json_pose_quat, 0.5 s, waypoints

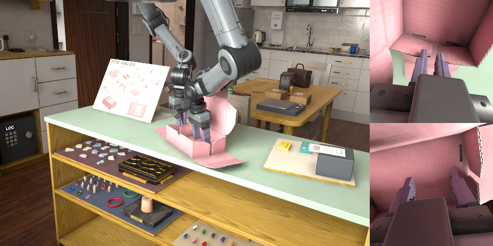R 254 -31 47, 21 1 -98, 0 -100 -1, 63. L 251 138 68, 9 5 -100, -100 0 -9, 16. Base. Camera -425 -1088 509, 47 83 -30, 88 -48 4
{"right": {"position": [0.254, -0.031, 0.047], "rotation": [0.006, -0.995, 0.002, -0.103], "gripper": 0.063}, "left": {"position": [0.251, 0.138, 0.068], "rotation": [0.047, -0.706, 0.707, -0.014], "gripper": 0.016}, "base": [0.000, 0.000, 0.000]}

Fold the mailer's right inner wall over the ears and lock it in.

{"right": {"position": [0.252, -0.098, 0.107], "rotation": [0.063, -0.995, 0.000, -0.075], "gripper": 0.000}, "left": {"position": [0.250, 0.139, 0.062], "rotation": [0.046, -0.706, 0.706, -0.013], "gripper": 0.019}}
